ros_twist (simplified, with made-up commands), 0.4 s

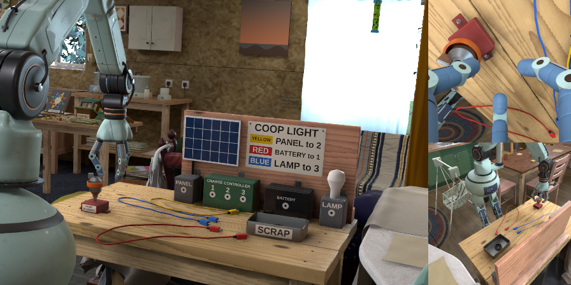R 496 158 107, 0 0 -100, 52 -86 0, 47, tips 0 -33 147, 26 15 147, -26 16 146. Base. Camera -693 -761 431, 88 45 -15, 47 -88 6

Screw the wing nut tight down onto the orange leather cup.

twist: {linear: {x: -0.067, y: 0.026, z: 0.000}, angular: {x: 0.01, y: 0.00, z: 0.67}}
gripper: {position: 0.045}
thumb: {thumb_x: 0.000, thumb_y: 0.004, thumb_z: 0.001}
index: {index_x: 0.000, index_y: 0.000, index_z: 0.000}
middle: {middle_x: 0.000, middle_y: 0.000, middle_z: 0.000}
cmd_vel: {linear: {x: 0.000, y: 0.000}, angular: {z: 0.000}}
